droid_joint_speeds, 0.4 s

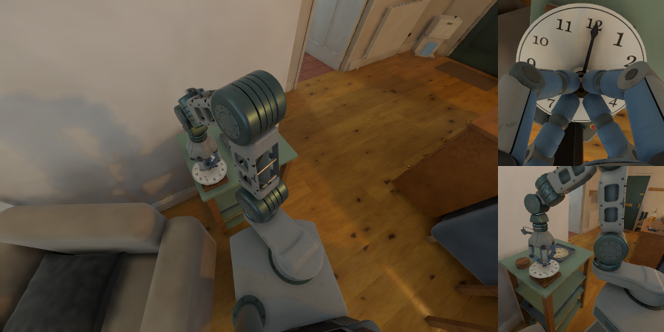R joints -29 -5 3 125 -1 51 138, 450 249 112, 0 1 -100, -23 -97 0, 12, tips 0 -15 157, 15 0 157, 0 16 157, -16 0 157. Torso joints 503. Base. Camera 9 151 713, 55 -10 -83, -17 -98 0

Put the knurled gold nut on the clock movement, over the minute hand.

[-0.12, 0.17, 0.00, 0.00, 0.03, 0.00, 0.74, 1.00, 0.000, 0.000, 0.000, 0.000, 0.000, 0.000, 0.000, 0.000, 0.000, 0.000, 0.000, 0.000, 0.000, 0.000, 0.000, 0.000]
